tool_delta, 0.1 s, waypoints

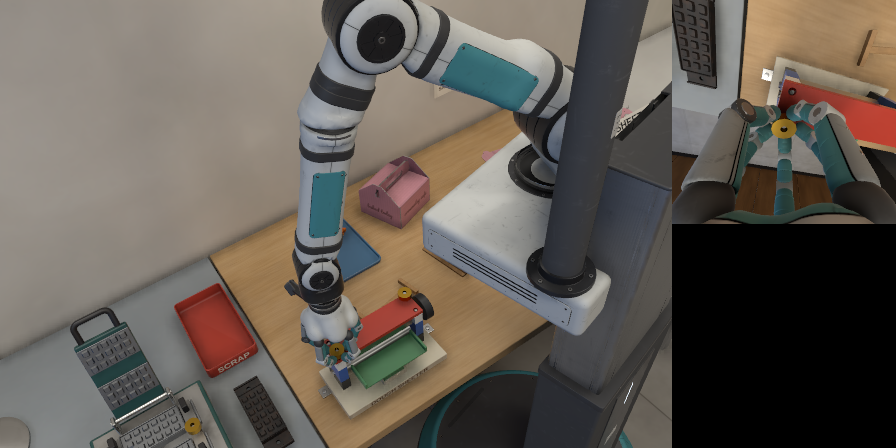R -124 938 634, 0 100 1, 99 0 -14, 26, tips 0 -20 147, 18 -6 147, 12 17 147, -12 18 147, -20 -5 147. Base. Camera 1846, -9 69 72, 99 13 0

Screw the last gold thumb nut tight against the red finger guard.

R500500501500500549484t500512493i482506489m489486489r511482489l518505489 B500500500
